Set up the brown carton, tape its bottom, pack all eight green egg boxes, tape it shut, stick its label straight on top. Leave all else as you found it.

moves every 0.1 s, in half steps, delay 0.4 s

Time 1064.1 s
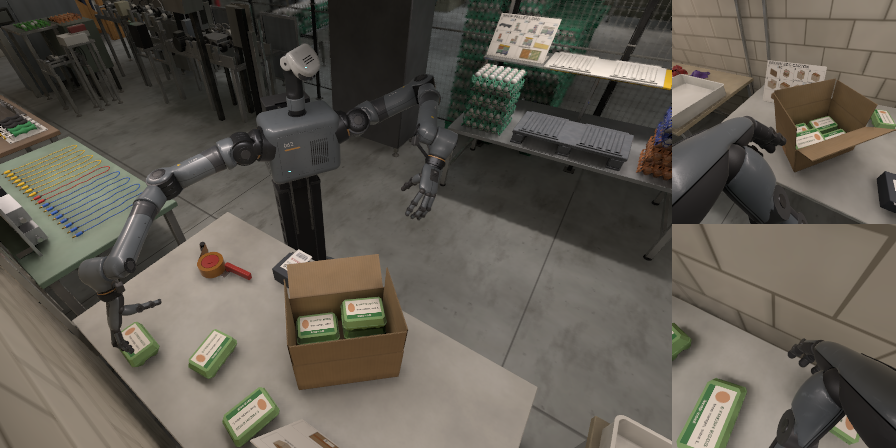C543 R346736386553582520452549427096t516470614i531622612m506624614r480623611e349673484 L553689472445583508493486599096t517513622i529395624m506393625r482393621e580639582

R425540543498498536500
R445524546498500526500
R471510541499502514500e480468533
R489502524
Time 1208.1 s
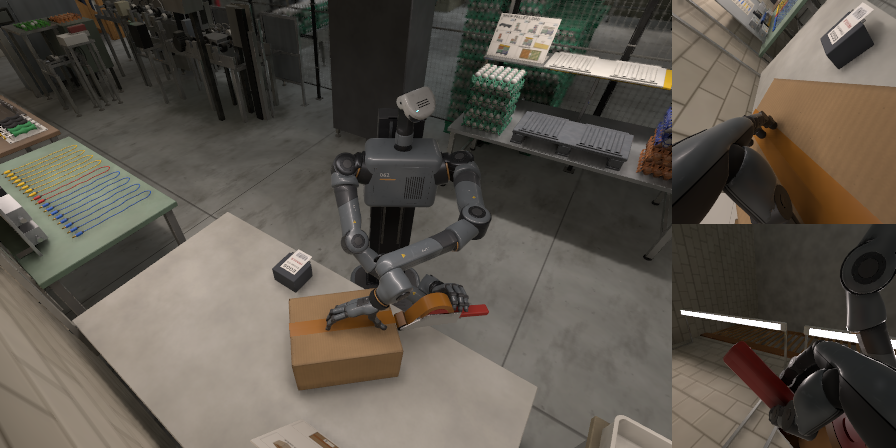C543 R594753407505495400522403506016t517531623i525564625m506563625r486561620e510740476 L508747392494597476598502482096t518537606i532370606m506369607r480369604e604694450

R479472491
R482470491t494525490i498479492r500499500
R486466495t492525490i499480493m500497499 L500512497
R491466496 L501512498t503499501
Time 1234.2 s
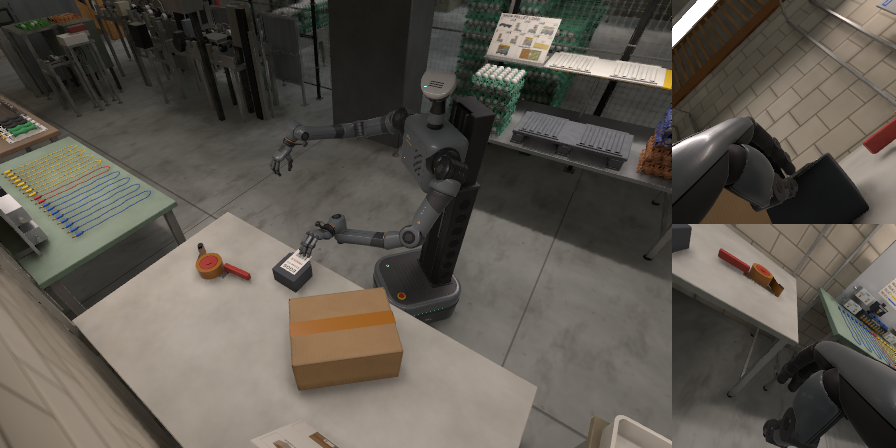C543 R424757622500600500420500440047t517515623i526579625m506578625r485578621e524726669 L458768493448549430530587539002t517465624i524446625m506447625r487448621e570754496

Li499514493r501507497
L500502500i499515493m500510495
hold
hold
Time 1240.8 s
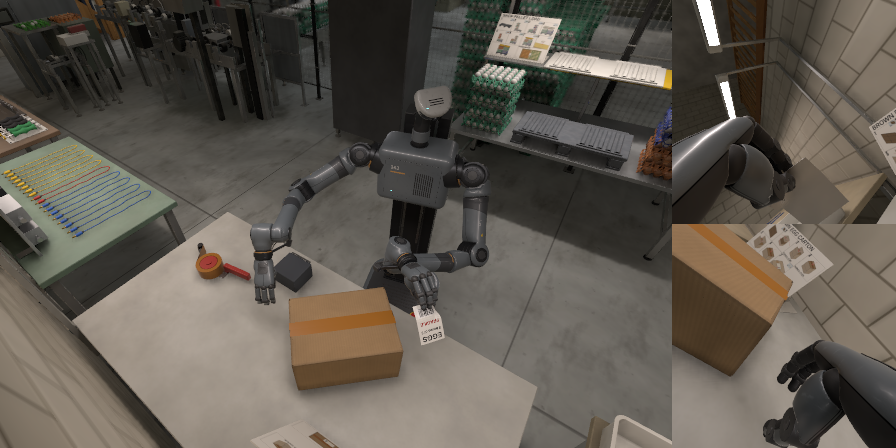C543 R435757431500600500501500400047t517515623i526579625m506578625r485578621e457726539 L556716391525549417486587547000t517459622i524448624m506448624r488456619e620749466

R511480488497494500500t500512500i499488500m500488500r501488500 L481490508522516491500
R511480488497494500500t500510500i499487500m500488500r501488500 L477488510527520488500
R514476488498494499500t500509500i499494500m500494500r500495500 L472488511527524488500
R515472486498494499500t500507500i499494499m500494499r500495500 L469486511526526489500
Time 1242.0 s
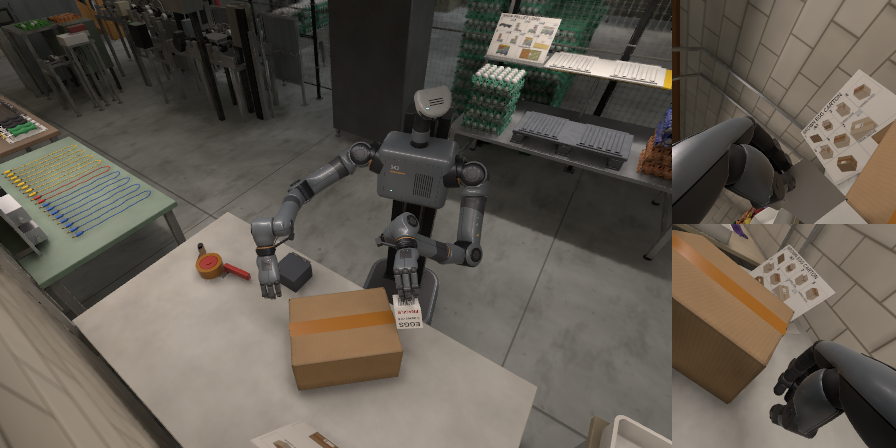C543 R443744424501600497512497401009t517534623i525559625m506560624r486559621e457723533 L542711396507576435525561575000t517459622i524448624m506448624r488456619e613746463

R519464482498492499500t500505498i500496499m500499499 L464482515514536501500
R519464482498492499500t501509497m500497499 L465482513512538504500
R520466483498492499500t499495502i500503501m500500501 L465484513508536506500
R520466483497494500500 L464484515507536508500
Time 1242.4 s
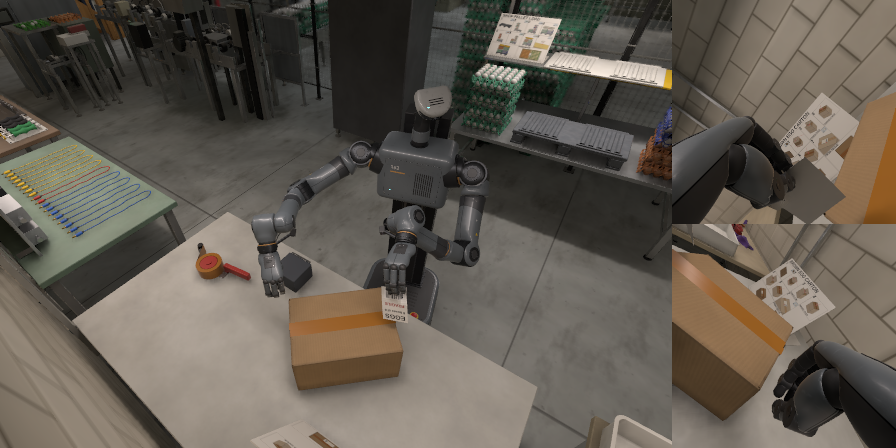C543 R447736420501600495517495402004t518537622i524558624m506559624r486559621e457720529 L534708400495583445546551573000t517459622i524448624m506448624r488456619e610742461

R518466483497494500500m500502501 L464486515506536509500
R518464483496492499500 L468486513503536512500
R519466482497490498500 L469488511504536515500
R519466482498490499500 L469492511502534517500
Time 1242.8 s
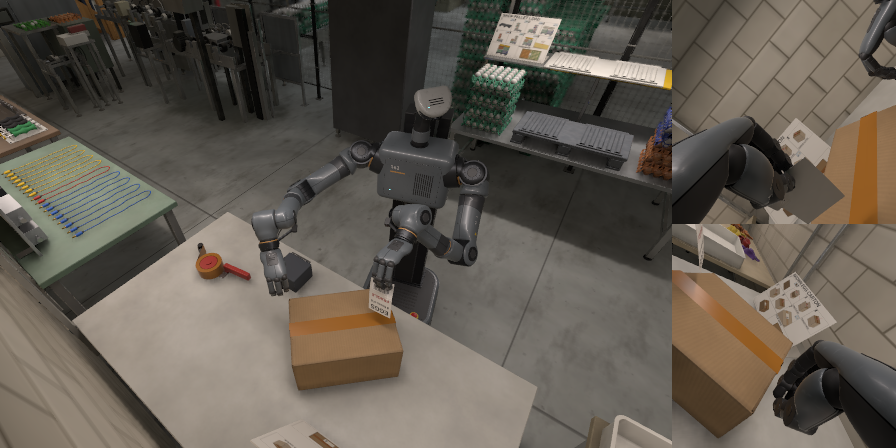C543 R452729416503600494523494403001t517539622i524556624m506558624r486559621e458716523 L525704403480587455564547561000t517459622i524448624m506448624r488456619e607740460

R519468482497492500500 L472494511500532520500
R520470483496490499500 L474494511499532522500e512510504
R520472483496488499500 L474496511497530523500e529504495
R519472482496488499500 L478500509496528525500e532506497
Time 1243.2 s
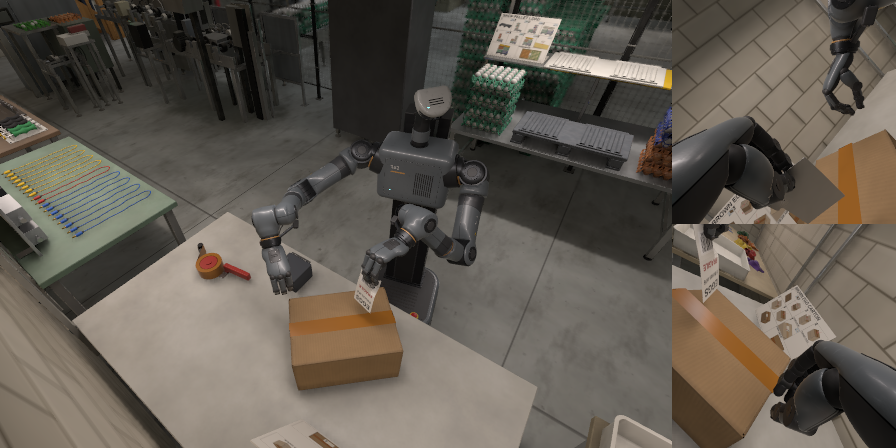C543 R456721412504600492529491405008t516534624i525559624m506559625r486559621e460713519 L517701406461585465574552543000t517459622i524448624m506448624r488456619e606740460

R518478483497488500500 L482504507497526528500e523516510
R515484486497488500500 L484508505497524530500
R510492490497490498500 L486512505496522532500
R506502495497492498500 L489514504496518532500
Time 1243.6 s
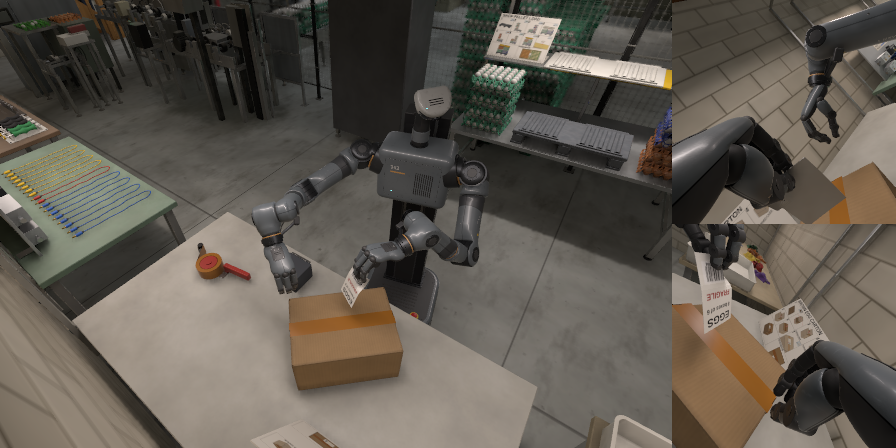C543 R460715408505599490537489408008t516534624i525559624m506559625r486559621e462709514 L510700409441577475573564525000t517459622i524448624m506448624r488456619e609741460

R502506497497492500500 L496516502498514529500
R502506497497494500500 L500514500499508522500
R504502498498496499500 L501508498499504512500
L500502500
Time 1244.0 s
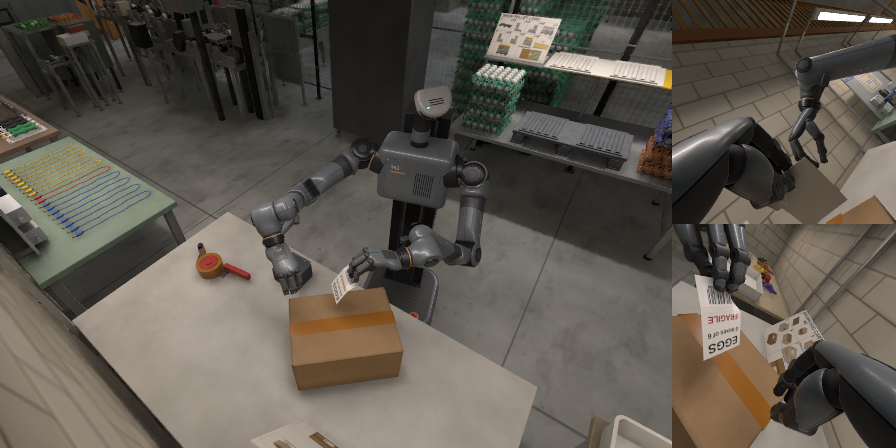C543 R463712405507599488544486411008t516534624i525559624m506559625r486559621e464706510 L506701410422561485560579511000t517459622i524448624m506448624r488456619e613745463

hold
hold
hold
hold
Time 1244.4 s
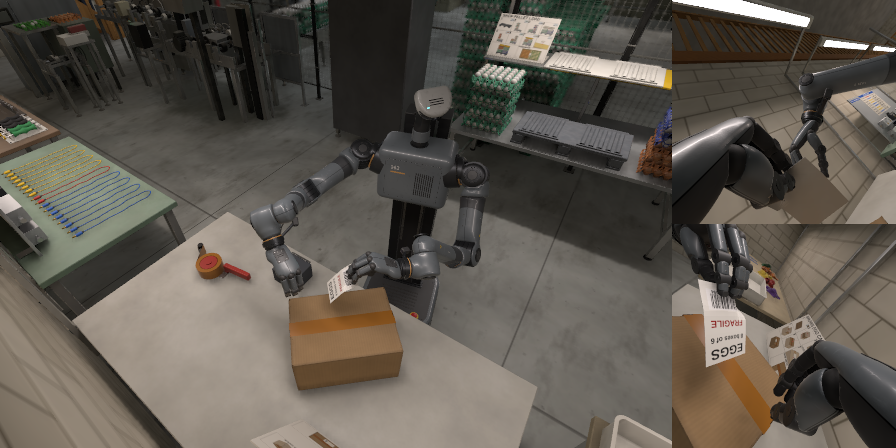C543 R463713405507599487548485413008t516534624i525559624m506559625r486559621e464707509 L506703410414550488549587506000t517459622i524448624m506448624r488456619e614748466

R500500503
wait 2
Lt504481492i499515493
hold
L499504502
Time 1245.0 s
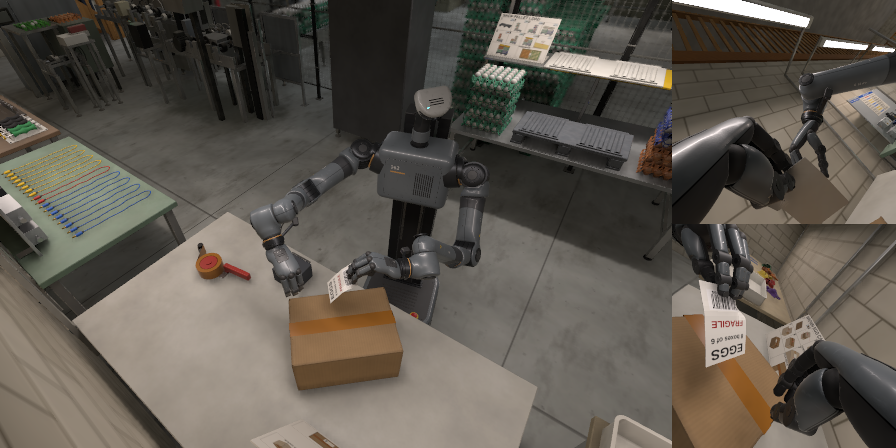C543 R463713405507599487547485413008t516534624i525559624m506559625r486559621e464707509 L506703411414550489549587507000t517459622i524448624m506448624r488456619e614748466

L486528505497502500500
L474554508493504500500
L468566509491504498500
L471564508493502500500e505508506
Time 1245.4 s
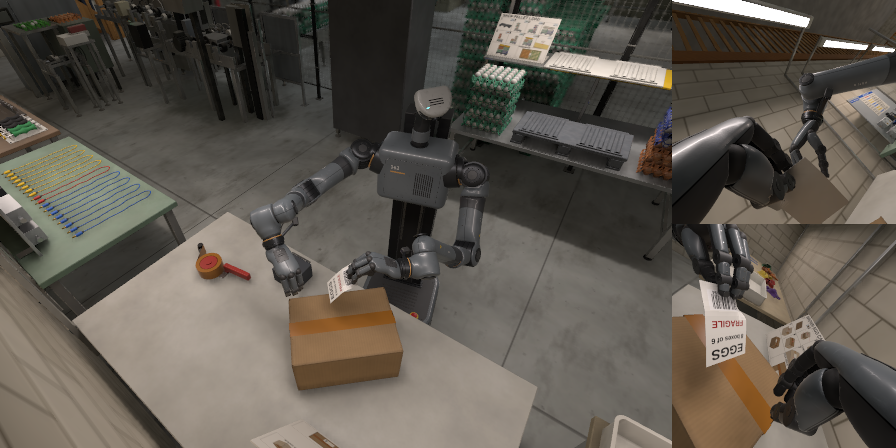C543 R463713405507599487547485413008t516534624i525559624m506559625r486559621e464707510 L506703411414550489550587506000t517459622i524448624m506449624r488456619e614748466

L484548505e510506503
R504500501 L498534503e508506506
R519510504 L502530501
R534524508 L503530502
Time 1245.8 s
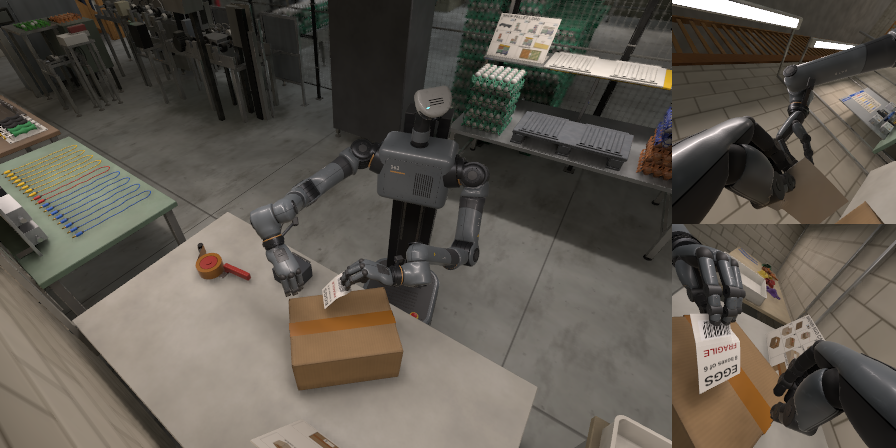C543 R463713405507599487547485413008t516534624i525559624m506559625r486559621e464707510 L500714412414550488550587501000t517459622i524448624m506449624r488456619e614750468

R540532510 L509528502500500497500
R541530509 L516526502499500494500
R543530510 L520528503499500494500
R543532510 L523528503501500496500
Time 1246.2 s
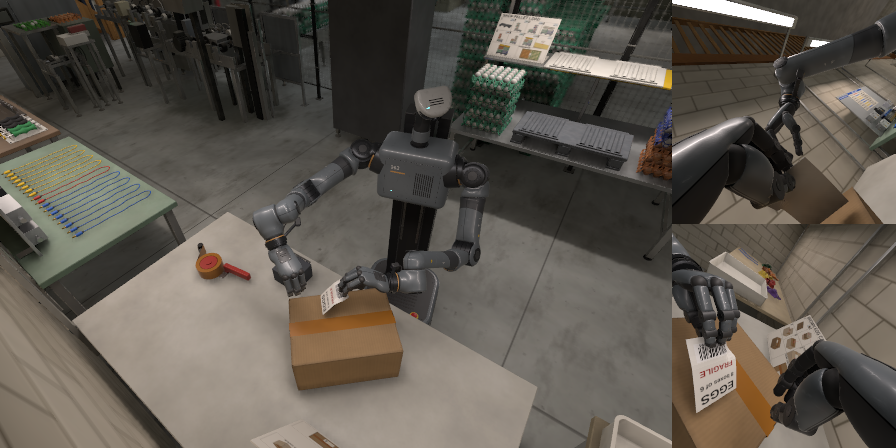C543 R466715406507599487548485413008t516534624i525559624m506559625r486559621e464708510 L499722412414550488550587500000t517459622i524448624m506449624r488456619e615751469

R538538506 L519528502502500494500
R532544504 L514526501500500493500
R528548503 L512526501499500492500
R528548503 L512524501500500493500
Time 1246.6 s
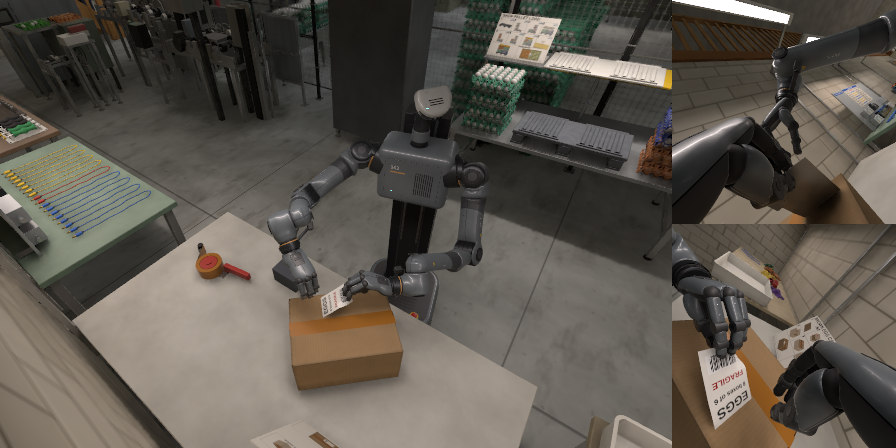C543 R475722408507599487547485413008t516534624i525559624m506559625r486559621e463715514 L502728413416552487553585500000t517459622i524448624m506449624r488456619e618753471

R530548503 L509514502501500496500
R529546505
R518534503
R507524500
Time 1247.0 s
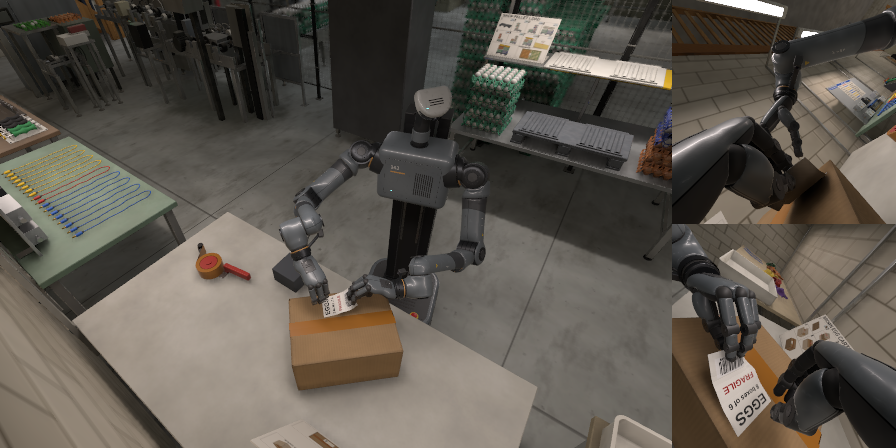C543 R482731409507599487547485413008t516534624i525559624m506559625r486559621e464721517 L506734413419557487557582501000t517459622i524448624m506449624r488456619e622754473

R503518500
R502518501 Lt502485495i499512495m500509495
R502510501 Lt501495498i500504498m500503498
Lt500501500i500499500m500499500r500499500
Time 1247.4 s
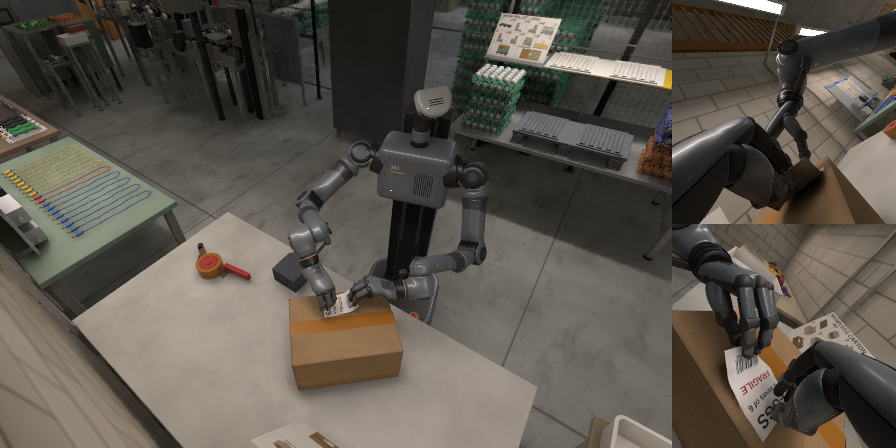C543 R487740410508599487547485413008t516534624i525559624m506559625r486559621e466727519 L506736413419558488558581501000t517459622i524448624m506449624r488456619e623754473

R501508498t501499500 Lt500501500i500499500m500499500r500498500
Lt500502500i500498500m500498500r500497500
Lt500502500i500498500m500498500r500497500
Lt500506500i501493500m500493500r499492501
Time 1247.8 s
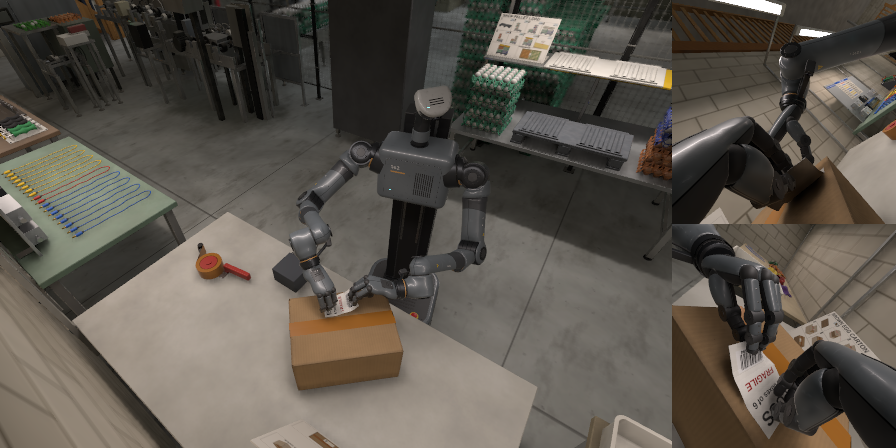C543 R487742410507599486547485413007t516535623i525559624m506559625r486559621e466728520 L506735414419558488558581501000t517460622i524447624m506448624r488456619e623754473

Lt500513500i501490500m500489500r499486501
Lt500514501i501491500m500490500
Rt502498501 Lt500513500r499492500
Lt500508500r499492501
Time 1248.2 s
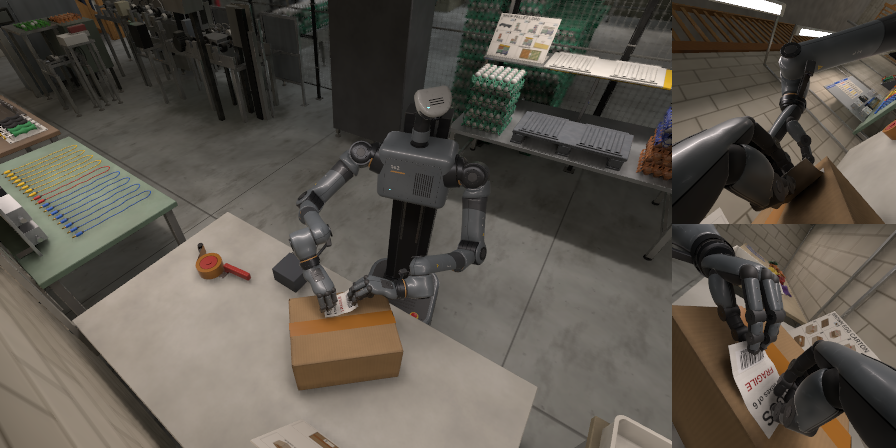C543 R487742410507599487547485413007t516535623i525559624m506559625r486559621e466728520 L506735414419558488558581501000t517462622i524445624m506446624r487453619e623754473

Lt499505500
L501500498t499502500
Lt499500501
Lt499498501
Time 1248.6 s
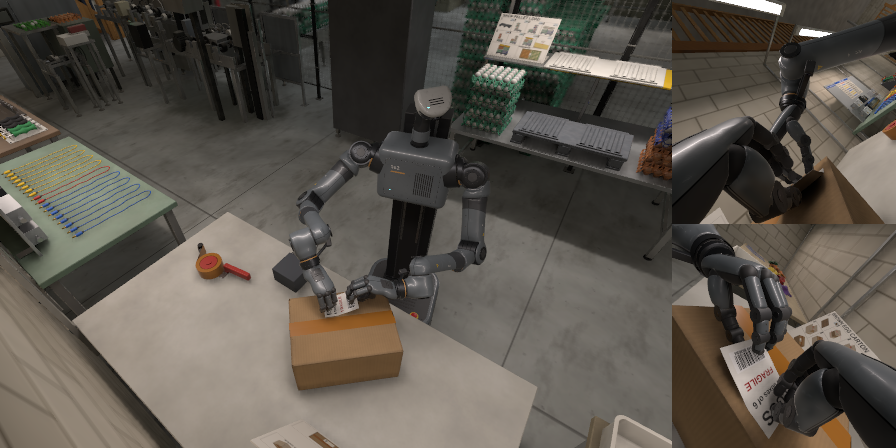C543 R487742410507599487547485413007t516535623i525559624m506559625r486559621e466728520 L506735414419558488558581501025t517477623i525435624m506435624r486440620e623754473

Lt499497501
Lt499496500
hold
Lt499497500
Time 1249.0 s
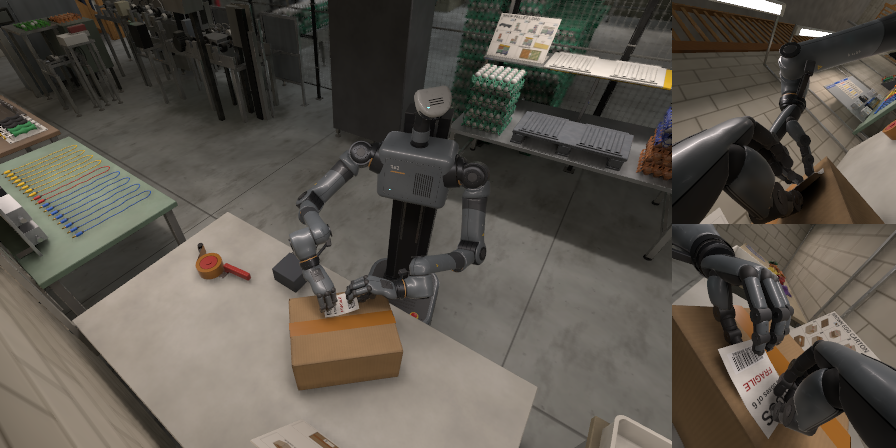C543 R487742410507599487547485413008t517535624i525559624m506559625r486559621e466728520 L506735414419558488558581501028t517479624i525435624m506435624r486434621e623754473

hold
Rt502498500 Lt499498500
L500502497
L498502496
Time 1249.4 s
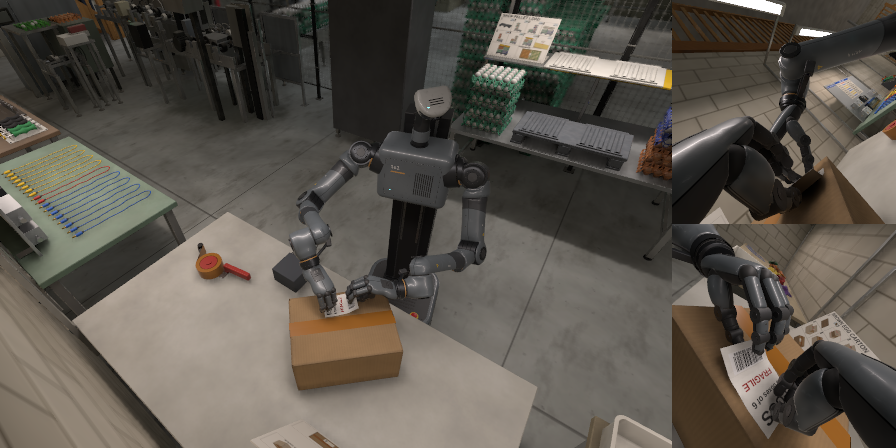C543 R487742410507599487547485413008t517535624i525559624m506559625r486559621e466728520 L506735414419558488558581501024t517475624i525435624m506435624r486434621e623754473

hold
Rt501498501
hold
hold
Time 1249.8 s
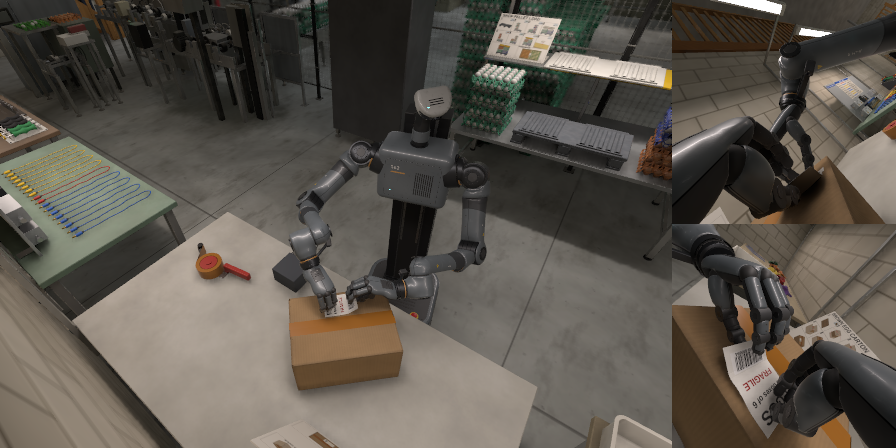C543 R487742410507599487548485413008t517535623i525559624m506559625r486559621e466728520 L506736413419558487558581501022t517473624i525435624m506435624r486434621e623754473

Rt501497501 L506500499t499501499
L513500500
L516498499
L518494499
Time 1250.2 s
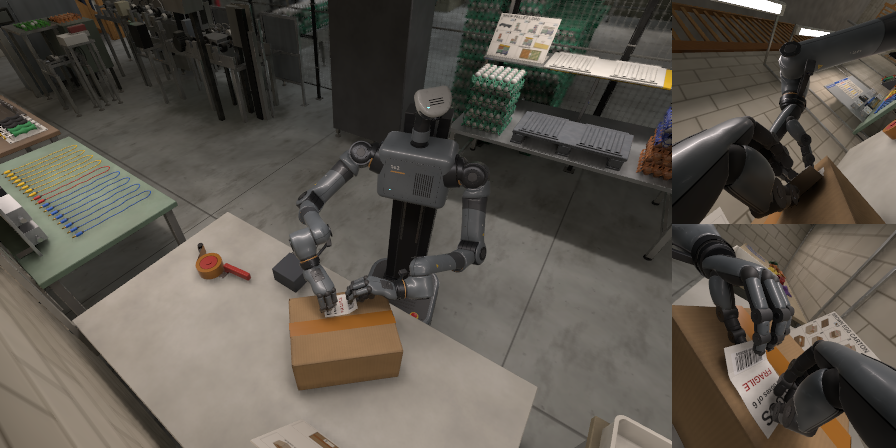C543 R487742410507599487548485413008t517535623i525559624m506559625r486559621e466728520 L506736413419558487558581501021t517473624i525435624m506435624r486434621e623754473

L523492500
Rt499496501 L524492501t501498499
L530490500
R507506500t498496501 L533488503t501497499
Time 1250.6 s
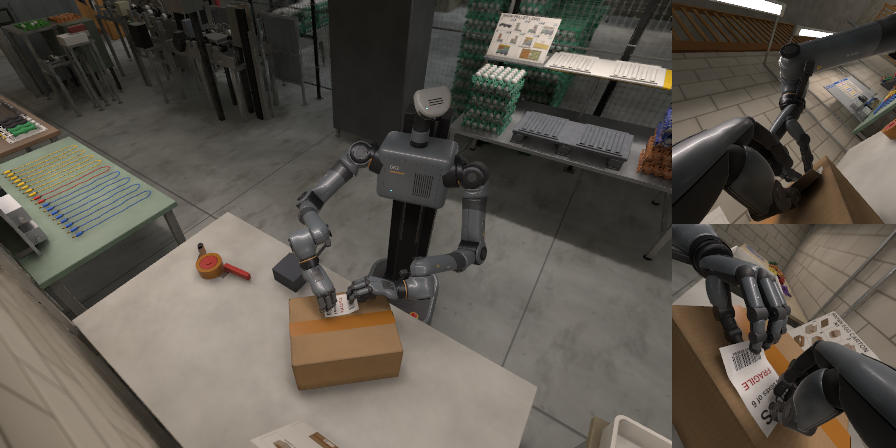C543 R487742410508599487547485413007t518535623i525559624m506559625r486559621e466728520 L507736414419558488558581501024t516475624i525435624m506435624r486434621e623754473

Rt496495501 L536480515
L540474530t501497499
R499508502t496495501 L537476538t501499500
R493508500t497496501 L525478539501500498500t500504501i500495500m500495500r500496500
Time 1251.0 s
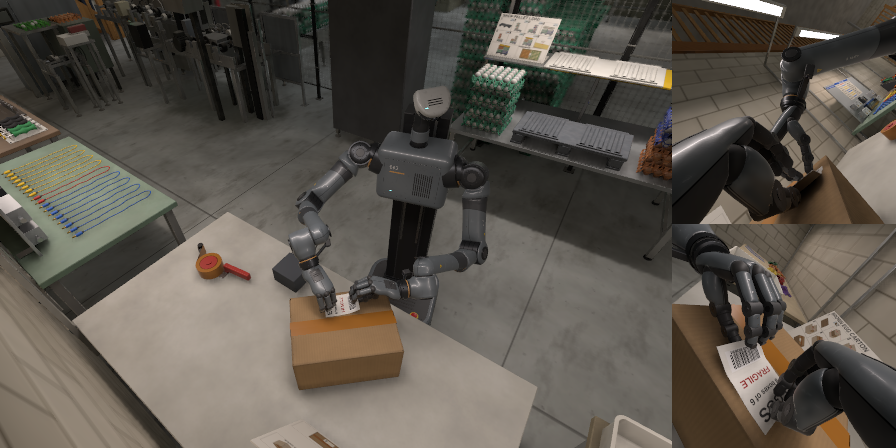C543 R487742410508599487547485413007t520536623i525559624m506559625r486559621e466728520 L510736414419558488558581501024t516475624i525435624m506435624r486434621e625755474

R483508500 L512466547t500510501i501490500m500490500r499490500
R478508499 L505454556t500514500i501485500m500486500r499486500
R496508502 L503450562t500516500i502483500m500485500r499485500e498510519
R519508504 L504448564m500488500r499488500e493510520
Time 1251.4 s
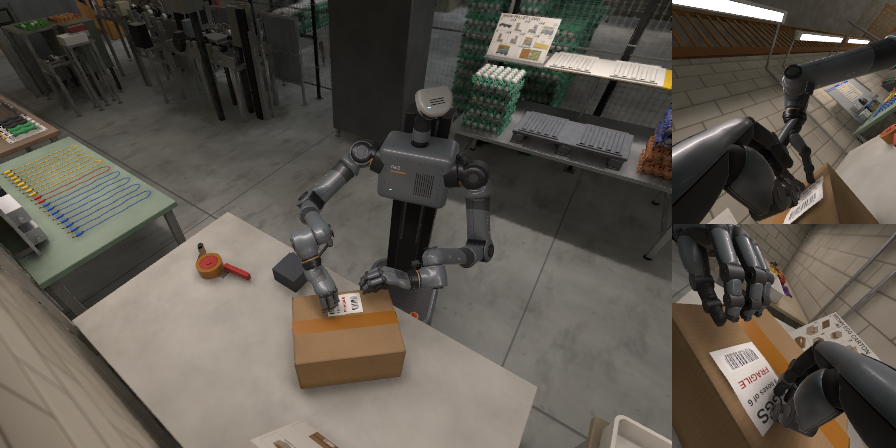C543 R488742410507599487548485413008t517534624i525559624m506559625r486559621e467728519 L518731421419557487558582501021t517473623i525435624m506435624r486434621e632757478

R536508505t500496501 L506448562e491510516
R545508504 L508450556e489508512
R552508504t506499501 L507470533e492504507
R557508508t513501501 L507488510
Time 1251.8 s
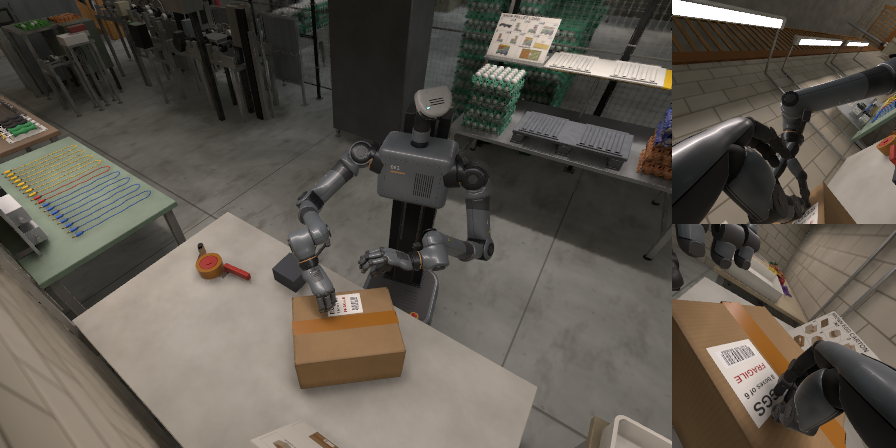C543 R487742410507599486547485413008t513534623i525559624m506559625r486559621e466728520 L520719435419558488558581501057t517490624i527416624m506417624r484417621e633759483

R558508506t517505501
R558510503t519509500 L505500496500500500500
R556510502t519512499
R552510504t517515498
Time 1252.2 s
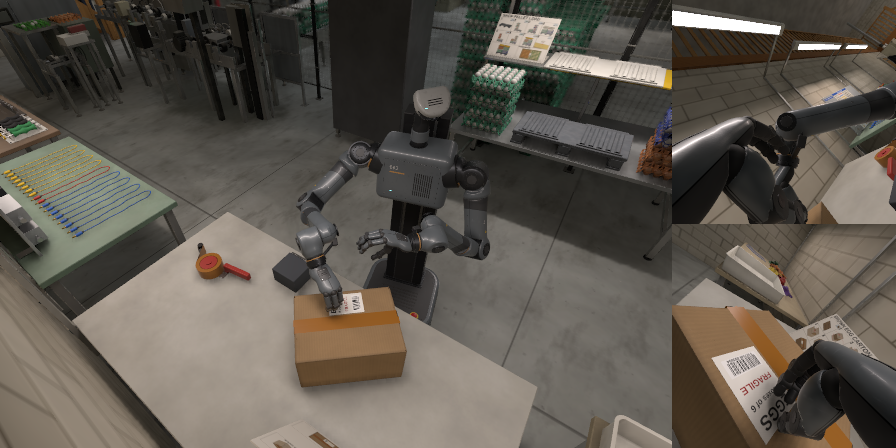C543 R493742411506599486547485413016t504527624i525559624m506559625r486559621e467729520 L520713443419558488558581501062t517492624i527414624m506414624r484413621e632760484

R534498501t517517497
R514482498t516518497 L504500498
R501468498t512518496
R486460502t498500499i500504500m500503500r500504500 L500498503
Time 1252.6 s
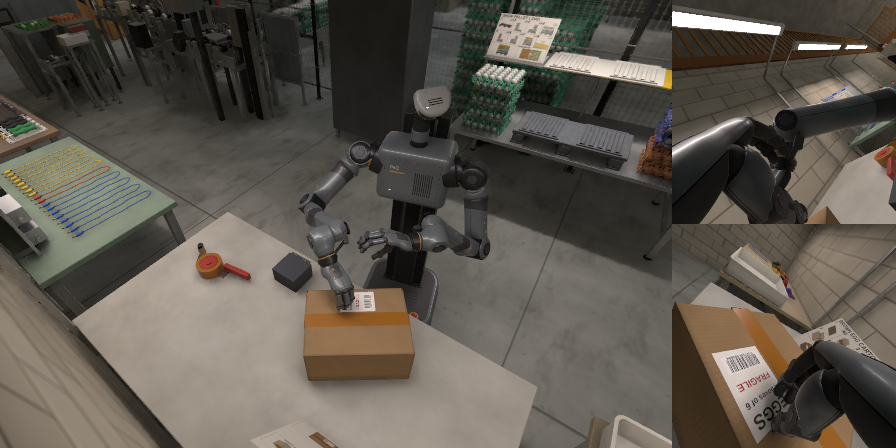C543 R502741412506599487548486413018t511524625i525559624m506559625r486559621e468730519 L521712443420558488558581501062t517492624i527414624m506414624r484413621e632760484

R462446511t491486501i501509500m500509500r499508500 L498500503
R440432522t490479502i501514500m500512500r499514500 L496500502
R433424525t494478501i502517500m500516500r498517500 L496500502
R436422524t497479500i502518500m500517500 L499500502500502500500
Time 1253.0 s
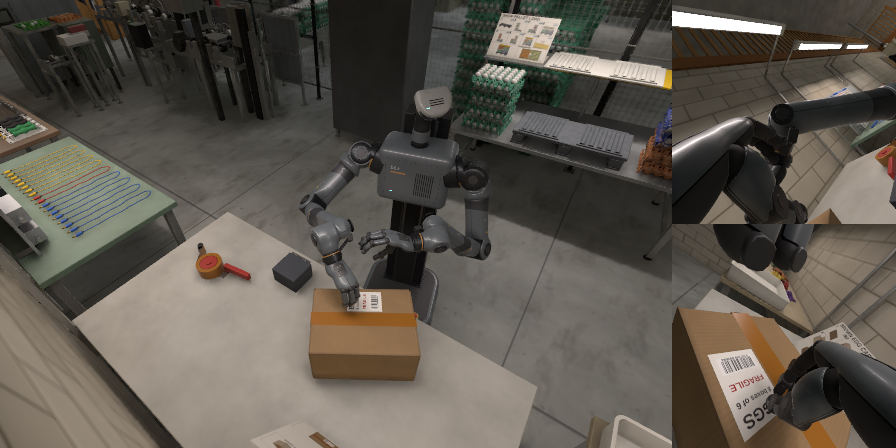C543 R505737412507599487548485414001t527542622i525559624m506560625r486559621e469730517 L522713442419558487558581502062t517492624i527414624m506414624r484413621e632760485

R437422523t499485500i501513500m500515500r499512500
R441428521m500509500r499509500 L501500498500500500500
R465456513i500503500
L501500498
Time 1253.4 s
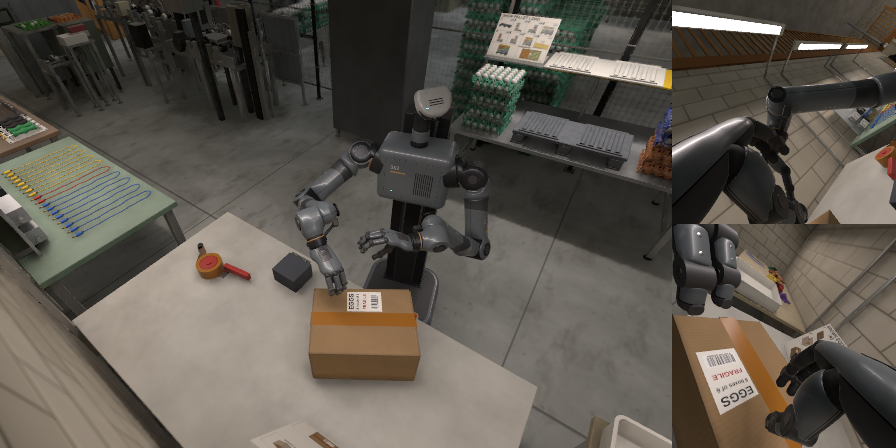C543 R492722416508599487548485413039t517519624i526576624m506575625r485576621e464724519 L521712443419558488558581501062t517492624i527414624m506414624r484413621e632760485

hold
L503500500
hold
hold
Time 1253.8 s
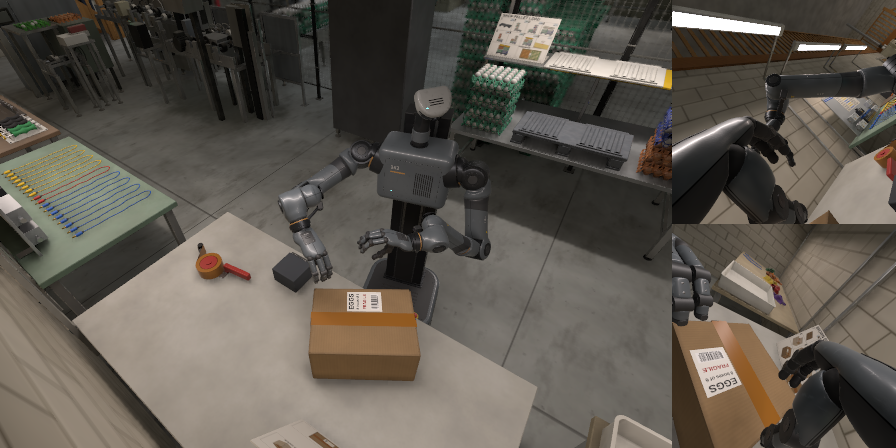C543 R482710419508599487548485413061t517508624i527586625m506586625r484586621e460716519 L521712443419558488558581501062t517492624i527414624m506414624r484413621e632760484

L499500502
L500500503
hold
hold
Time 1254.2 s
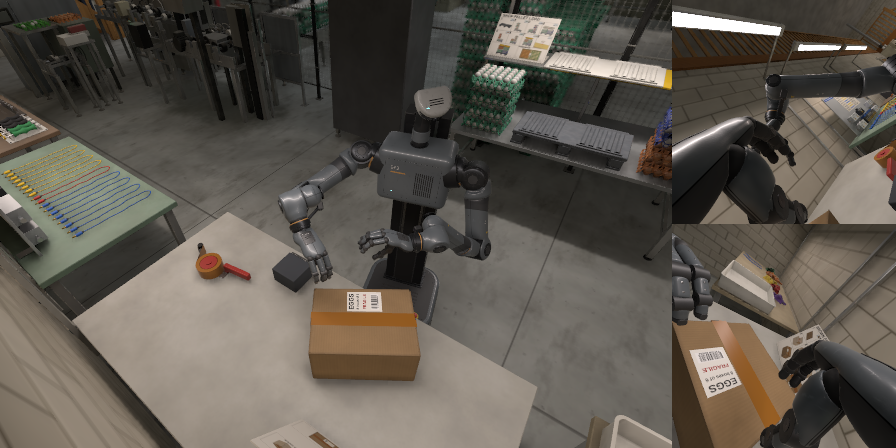C543 R482710419507599487547485413062t517508624i527586625m506586625r484586621e461716519 L521712443419558488558581501062t517492624i527414624m506414624r484413621e632760484

hold
R515512496500504500500t500506500i499494500m500494500r500495500 L516508489500498500500t500493500i499507500m500506500r500506500
R530524493500506500500t500512500i499488500m500489500r501489500 L538516476t500487500i499512500m500511500r501511500
R536528492499506502500t500512500i499488500m500488500r501488500 L562516462502496501500t500487500i499513500m500512500r501512500
R536530492500508500500t500511500i499488500m500488500r501488500 L579510452503496502500t500489500i499512500m500512500r501512500e553492510
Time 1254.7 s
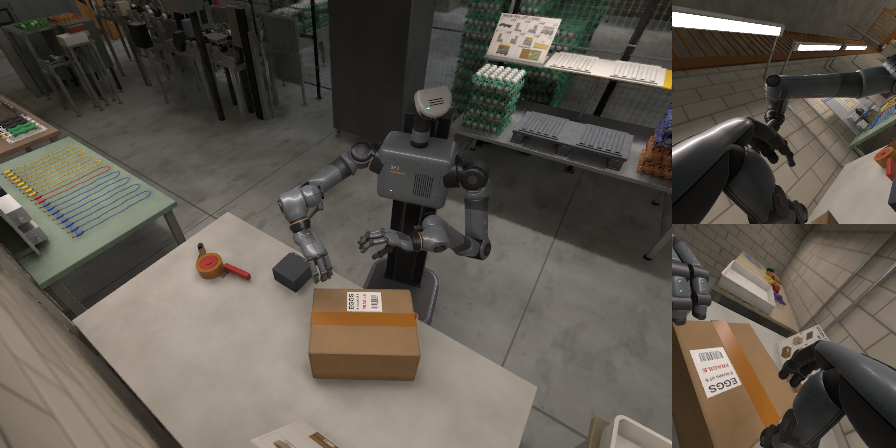C543 R482710419507599487548485413062t517508624i527586625m506586625r484586621e461716519 L521712443419558488558581501062t517492624i527414624m506414624r484413621e632760484

R536530492500508500500t500510500i499488500m500488500r501488500 L584508448t500491500i499511500m500512500r501512500e552490511
R535530494500506500500t500509500i499488500m500488500r501487500 L583510450503498500500t500491500i499510500m500511500r501511500
R535528494500506500500t500510500i499492500m500489500r501492500 L583520450503496500500t500497500i500504500m500505500r500505500
R536528492500508500500t500506500i499495500m500494500r501494499 L580530450503496500500t500497500i500503500m500503500r500503500
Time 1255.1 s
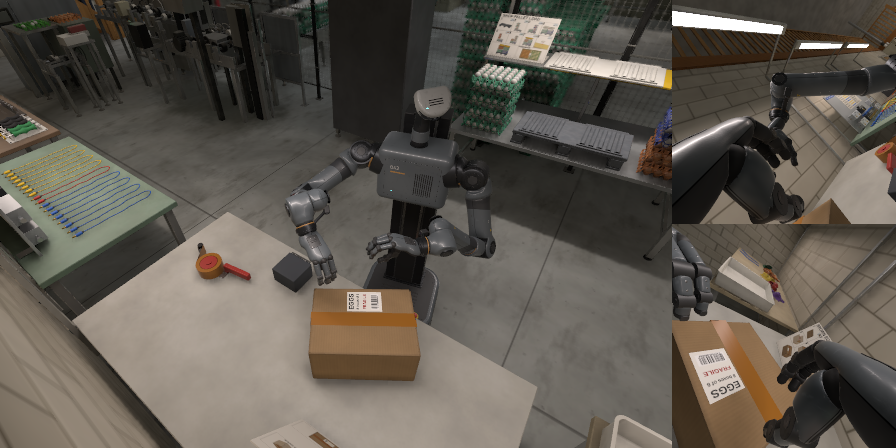C543 R487715418507599486544485412043t517517624i526576625m506577625r485577621e462719519 L529715438420558487558581502041t517482624i526424624m506423625r485423621e639760486

R536528492500508500500t500504500i500497500m500497500 L575542454502496501500t500500499i500501500
R536530492500506500500t500501499 L569556459502496501500t501493498i500504499m500503499
R535530494500506500500t501507498i500496499m500498499r500499500 L558568463503498500500t500499500i500501500m500501500
R532530494500506500500t500502500i500499500m500499500 L551576466503498500500t500494499i500503499m500501499
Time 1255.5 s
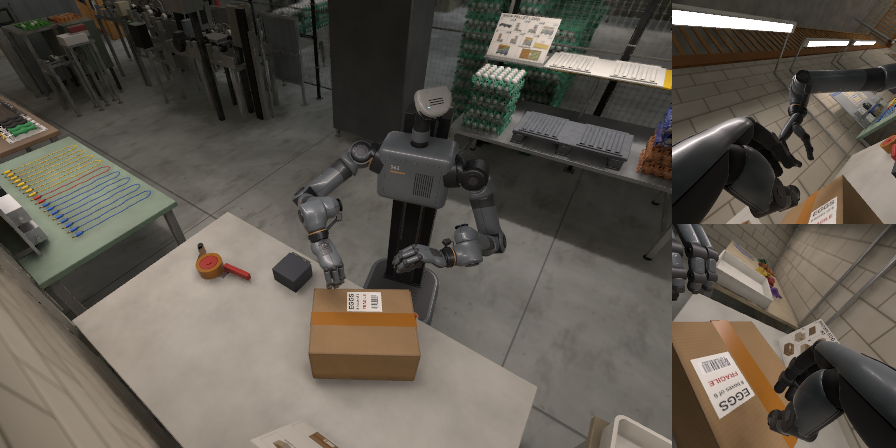C543 R495721417506599486540485409018t517528624i525562625m506562625r486563621e464723519 L547718427420558486558581505020t517472624i525436625m506436625r486436621e649757489

R526534495500504500500t500505499i500497499m500498499 L543582470503496500500t501491498i500504499m500502499
R520540497t500507498i500496499m500498499 L532588474t500501500i500499500m500499500
R514544501t500499500i500501500m500501500 L513590480503496500500t500504501i500497501
R513542500 L496586485503496500500
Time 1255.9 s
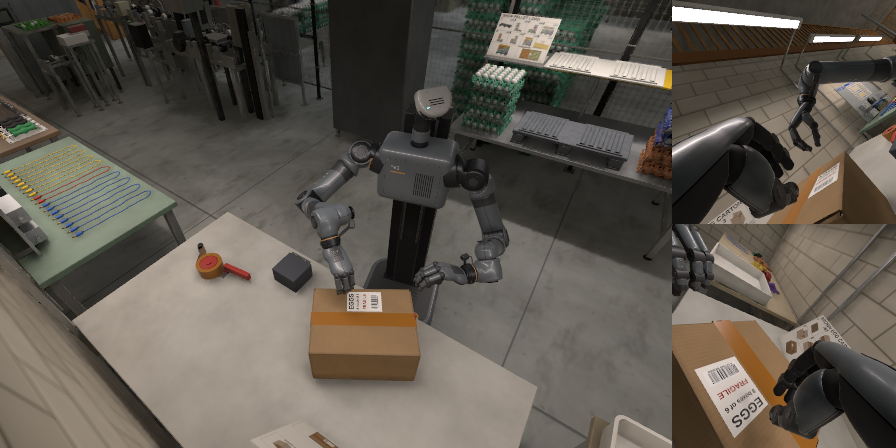C543 R502727415505599486535485407009t517533623i525559625m506559625r486560621e466726518 L562730418420558484557582508014t517469623i525439624m506438624r486437621e654758495

R508532499t500495502 L483554492
R504522501 L476518499
R502518501 L470502503
R504516501 L472498504
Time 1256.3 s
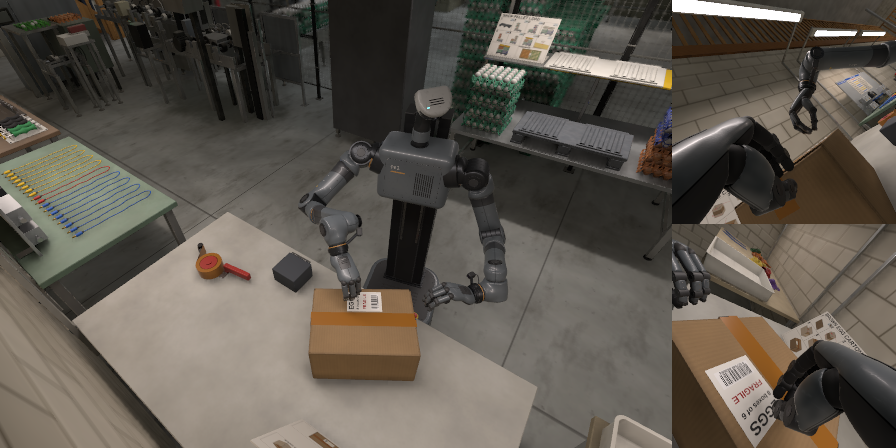C543 R507736415505599486533485407001t517539622i524556624m506557624r486560621e468730519 L569749412420558483557582511012t517467622i525439624m506438624r486437621e652760500

R516510499 L483498502
R528506499
R535506497t501500500
R535506497
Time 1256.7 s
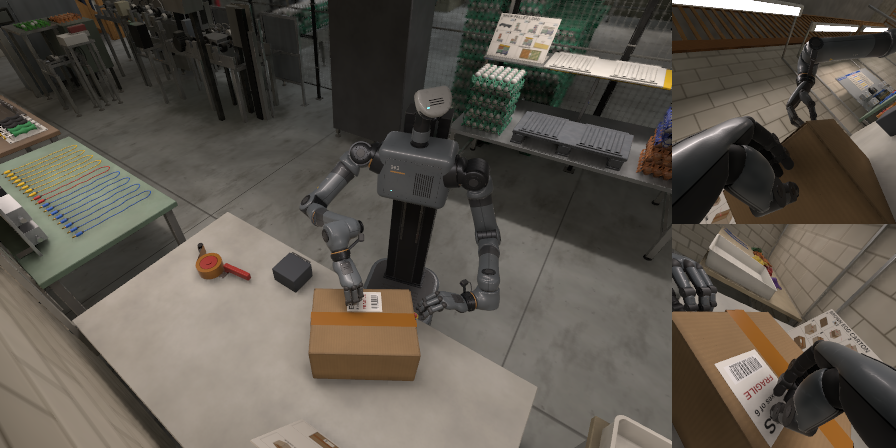C543 R509741415505599486533485407008t517534624i525559624m506559624r486560621e469733521 L564756411420558483557582512015t517469623i525437625m506437624r486437621e648761500

R536506499
R534506498
R536506499
R537506498t502498500
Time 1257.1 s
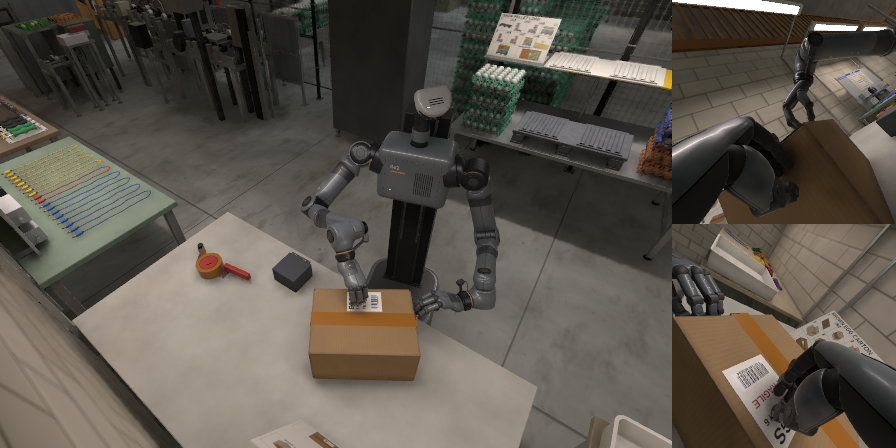C543 R513742414505599486533485407007t516535623i525559624m506559624r486560621e471734519 L562756411420558483557581512015t517469623i525437625m506437624r486437621e648762500

R537506498t502498501
R532502497
R518490499t502498501
R504478501t502498501 L503500500
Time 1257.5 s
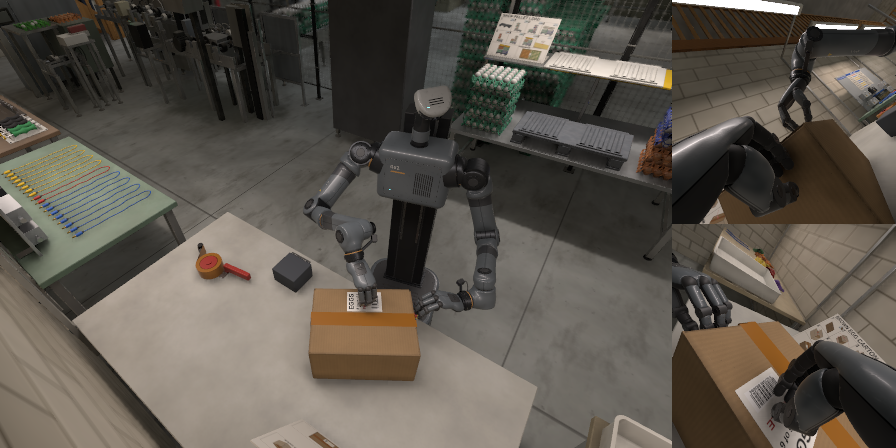C543 R520742414505599486533485407007t516536623i525559624m506559624r486560621e473735517 L562755412420558483557581512015t517469623i525437625m506437624r486437621e648762500

R496466502t500499500 L518490499
R489460504t499498500i500503500m500503500r500502500 L537480498
R471446515t499493499i501509500m500508500r499508500 L547476498
R452430527t499488499i501514500m500512500r499509500 L547474498t500504500i500496500m500496500r500497500
